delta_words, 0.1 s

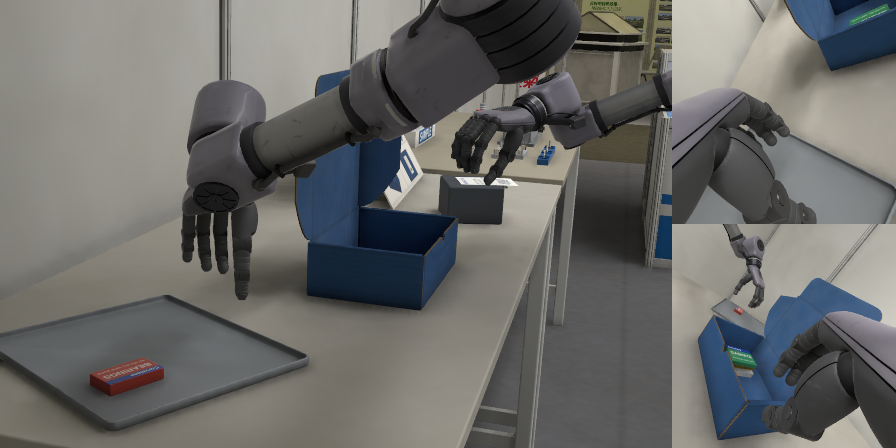R 251 270 1486, -40 86 -30, -69 -50 -52, 31, tips 15 24 125, 23 70 126, 5 69 126, -13 69 122, -33 71 110. L -107 317 1021, 4 100 4, 24 3 -97, 76, tips 15 -1 124, 25 -92 125, 5 -92 125, -15 -93 121, -37 -92 108. Base. Camera 1242, 1 24 97, 100 -3 0

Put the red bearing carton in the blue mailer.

R right 0 tipaway 0 open 1t500500500i500500500m500499500r500500500l500500500 L left 37 down 4 near 26 ccw 9 tipright 1 open 1t500501500i500500500m500500500r500500500l500501500 B500500500
